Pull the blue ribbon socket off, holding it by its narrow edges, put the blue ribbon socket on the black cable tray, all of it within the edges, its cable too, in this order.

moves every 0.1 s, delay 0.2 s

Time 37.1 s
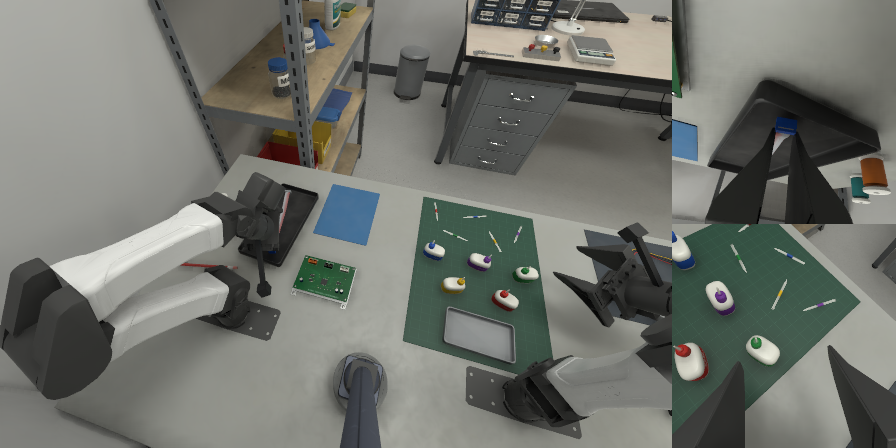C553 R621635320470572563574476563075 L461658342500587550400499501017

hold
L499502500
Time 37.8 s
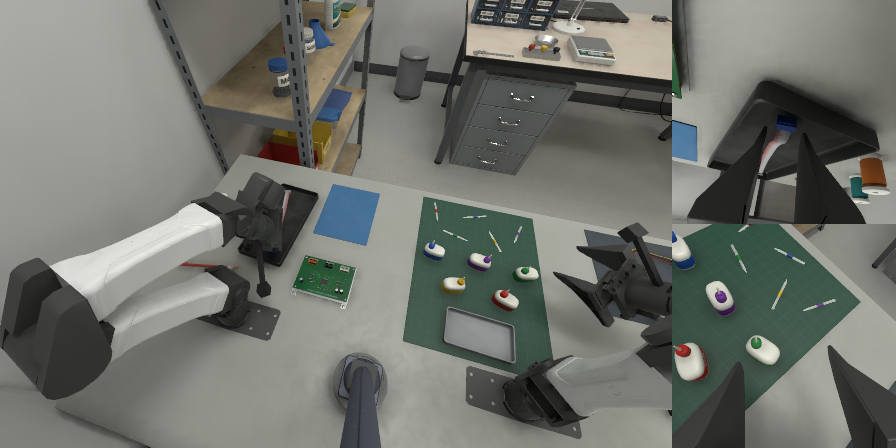C553 R621635320470572563574476563075 L461658341499587549400498501030

L500450499496502501500
L500450500
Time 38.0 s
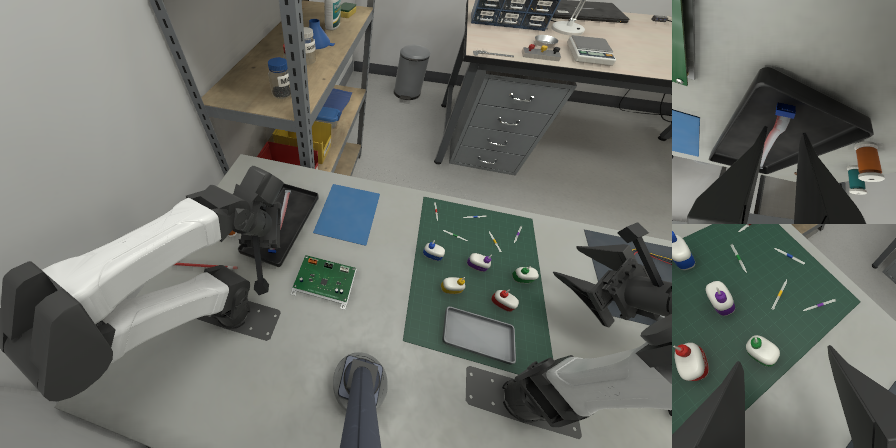C553 R621635320470572563574476563075 L460653341499587549400498501030

L499453502496501502500
L499461502497501501500
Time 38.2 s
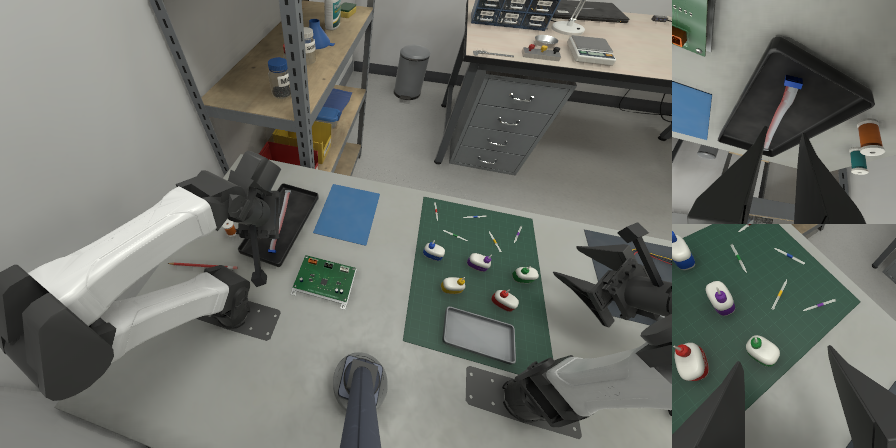C553 R621635320470572563574476563075 L461645343500587550400499502030

L499471502498501500500
L499483499
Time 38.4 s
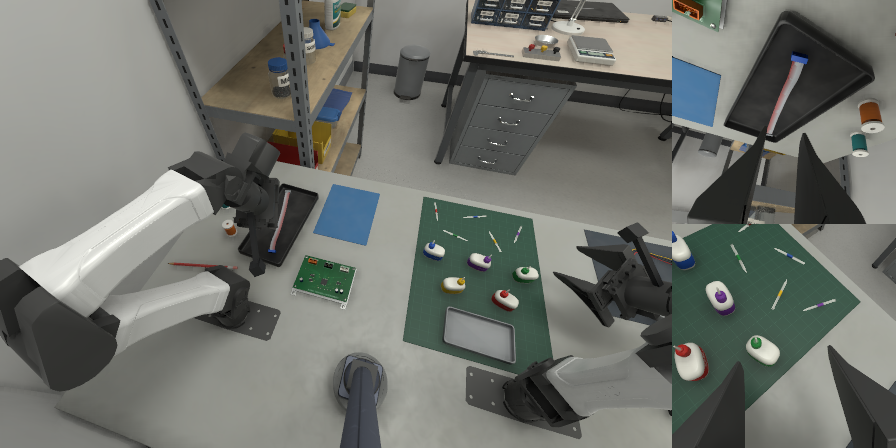C553 R621635320470572563574476563075 L462637344500587550400499502030

hold
hold
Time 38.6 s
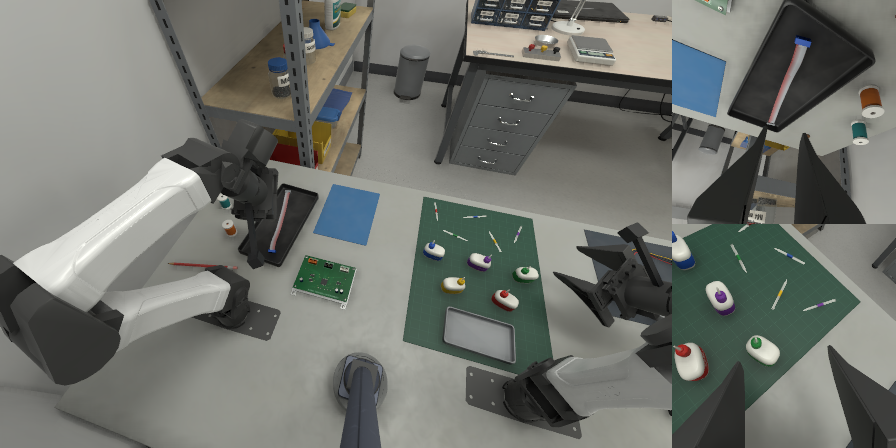C553 R621635320470572563574476563075 L462633345500586550400500501030

hold
hold
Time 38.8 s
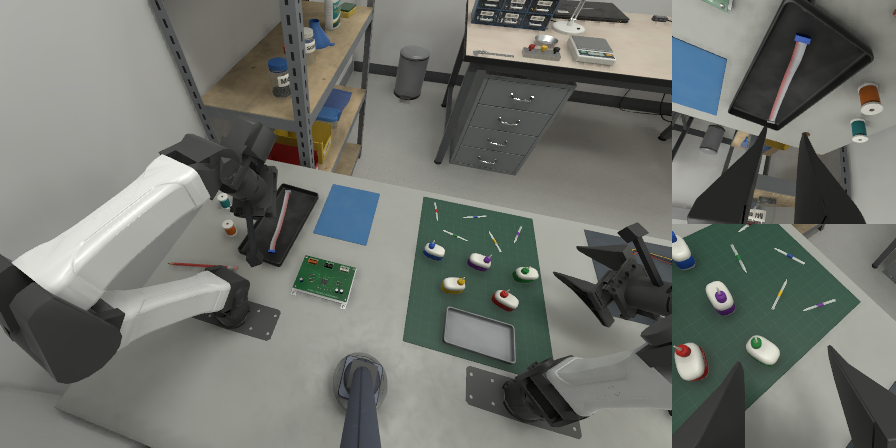C553 R621635320470572563574476563075 L462632345500587549400500501030

hold
hold
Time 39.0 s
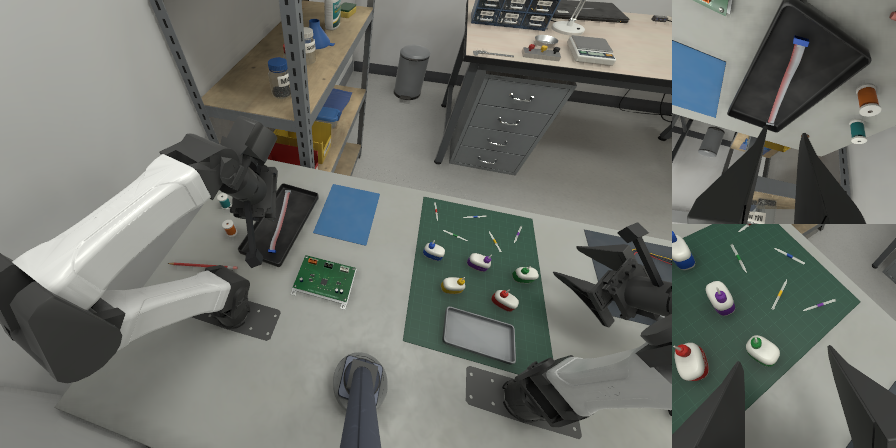C553 R621635320470572563574476563075 L462632345500587549400499502030

hold
hold
